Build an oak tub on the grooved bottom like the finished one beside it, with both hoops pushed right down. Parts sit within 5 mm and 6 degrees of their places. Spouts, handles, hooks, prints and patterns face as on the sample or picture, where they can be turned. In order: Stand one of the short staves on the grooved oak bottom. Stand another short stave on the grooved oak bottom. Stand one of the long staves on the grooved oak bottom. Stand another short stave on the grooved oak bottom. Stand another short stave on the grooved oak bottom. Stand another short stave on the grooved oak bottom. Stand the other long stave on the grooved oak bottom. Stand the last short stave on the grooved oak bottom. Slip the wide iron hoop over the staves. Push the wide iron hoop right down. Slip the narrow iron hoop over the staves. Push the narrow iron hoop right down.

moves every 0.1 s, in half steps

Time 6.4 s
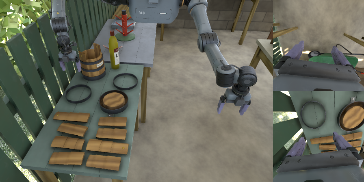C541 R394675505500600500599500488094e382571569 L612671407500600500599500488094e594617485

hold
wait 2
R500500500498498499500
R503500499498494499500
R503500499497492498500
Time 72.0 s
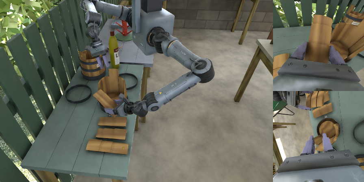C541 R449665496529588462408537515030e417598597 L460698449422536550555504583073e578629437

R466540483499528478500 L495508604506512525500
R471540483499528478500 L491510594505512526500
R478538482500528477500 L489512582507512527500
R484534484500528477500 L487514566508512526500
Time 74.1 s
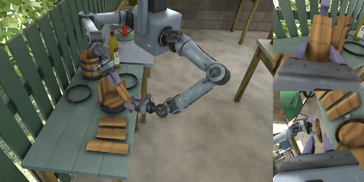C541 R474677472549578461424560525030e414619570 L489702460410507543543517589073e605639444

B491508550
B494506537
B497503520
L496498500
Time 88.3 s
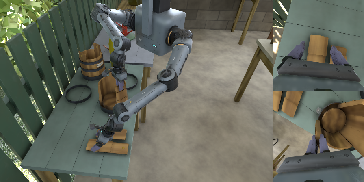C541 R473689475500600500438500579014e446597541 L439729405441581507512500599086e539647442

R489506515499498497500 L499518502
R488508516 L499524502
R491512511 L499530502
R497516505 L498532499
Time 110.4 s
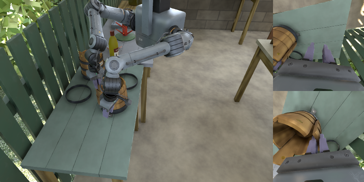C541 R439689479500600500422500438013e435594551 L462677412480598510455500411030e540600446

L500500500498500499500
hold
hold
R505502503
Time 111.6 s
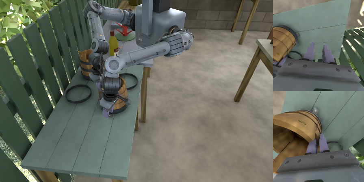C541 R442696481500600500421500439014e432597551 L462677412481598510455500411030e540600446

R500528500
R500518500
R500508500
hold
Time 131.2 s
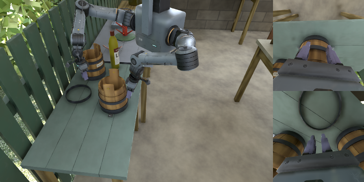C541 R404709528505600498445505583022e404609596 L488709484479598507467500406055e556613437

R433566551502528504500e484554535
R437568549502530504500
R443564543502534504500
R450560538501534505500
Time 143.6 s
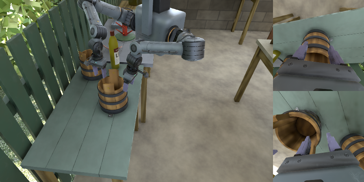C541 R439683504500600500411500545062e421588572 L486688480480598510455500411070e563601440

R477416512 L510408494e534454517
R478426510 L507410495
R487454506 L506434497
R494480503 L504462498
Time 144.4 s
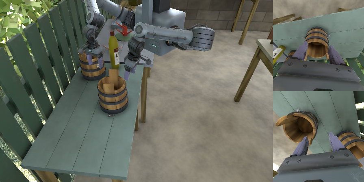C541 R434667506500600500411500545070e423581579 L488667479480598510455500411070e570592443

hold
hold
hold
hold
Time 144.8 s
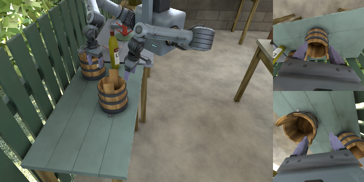C541 R434667506500600500411500545070e423581579 L488668479480598510455500411070e570592443

hold
hold
hold
hold
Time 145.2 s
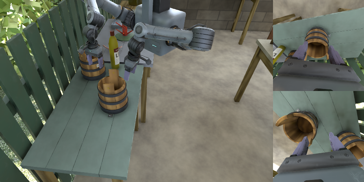C541 R434667506500600500411500545070e423581579 L488668479480598510455500411070e570592443

done
